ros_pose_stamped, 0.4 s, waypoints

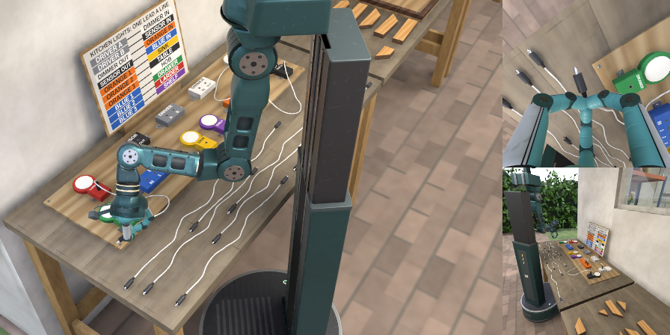R 406 58 85, 3 -4 -100, -18 -98 3, 0, tips 0 -5 137, 7 4 138, -7 4 138. Base. Camera 185 1076 1346, -7 -70 -71, -100 9 1
pose: {position: {x: 0.4057, y: 0.0581, z: 0.0849}, orientation: {x: 0.996, y: -0.088, z: 0.016, w: 0.019}}
gripper: {position: 0.0000}
thumb: {thumb_x: 0.0000, thumb_y: -0.0052, thumb_z: 0.1374}
index: {index_x: 0.0069, index_y: 0.0040, index_z: 0.1381}
middle: {middle_x: -0.0069, middle_y: 0.0040, middle_z: 0.1375}
base: {forward: 0.0000, left: 0.0000, turn_left: 0.000}

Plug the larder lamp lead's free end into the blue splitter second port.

pose: {position: {x: 0.4045, y: -0.0006, z: 0.1339}, orientation: {x: 0.974, y: 0.113, z: 0.160, w: 0.116}}
gripper: {position: 0.0227}
thumb: {thumb_x: 0.0000, thumb_y: 0.0159, thumb_z: 0.1173}
index: {index_x: -0.0201, index_y: -0.0120, index_z: 0.1071}
middle: {middle_x: 0.0201, middle_y: -0.0120, middle_z: 0.1075}
base: {forward: -0.0002, left: 0.0000, turn_left: 0.000}
